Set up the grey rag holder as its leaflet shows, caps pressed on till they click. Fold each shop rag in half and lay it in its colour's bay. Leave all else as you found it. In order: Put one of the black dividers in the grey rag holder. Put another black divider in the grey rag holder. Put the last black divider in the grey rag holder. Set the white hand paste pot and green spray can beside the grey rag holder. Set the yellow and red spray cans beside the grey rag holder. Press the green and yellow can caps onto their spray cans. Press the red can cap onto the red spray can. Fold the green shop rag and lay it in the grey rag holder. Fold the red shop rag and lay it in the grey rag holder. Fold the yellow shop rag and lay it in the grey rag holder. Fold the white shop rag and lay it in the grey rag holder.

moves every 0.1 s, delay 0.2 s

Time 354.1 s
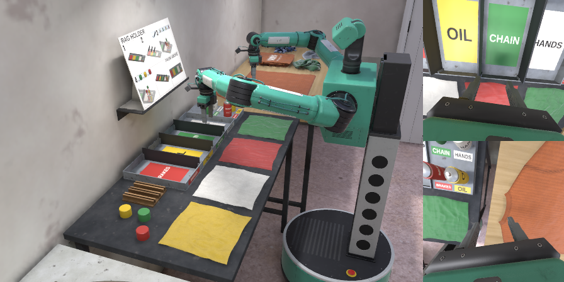C528 R556683784501600500501500600064e647636802 L491694666500600500543500590058e526627580

hold
B500501500
B500504500
B500510500
B500518500
B500526500
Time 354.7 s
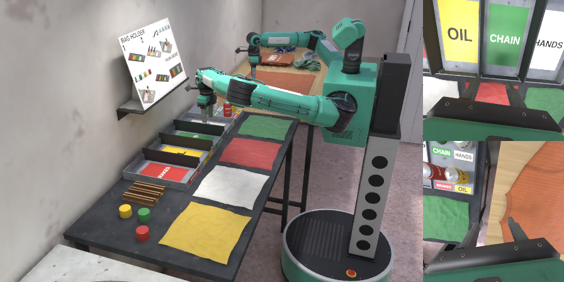C528 R556683783501600500501500600064e646636802 L491693666500600500543500590058e525627579

B500533500
B500539500
B500545500
B500551500
B500557500
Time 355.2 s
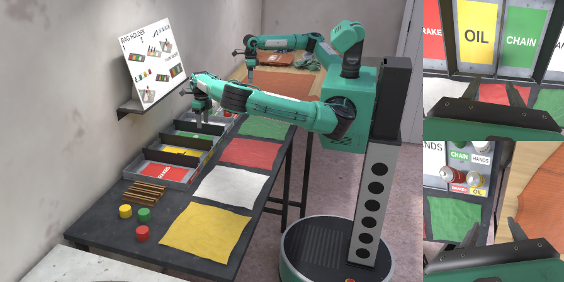C528 R549683767501600500501500600064e641636788 L485694650500600500543500590058e520627565

B499561501
B499564501
B500568500
B500570500
B500571500
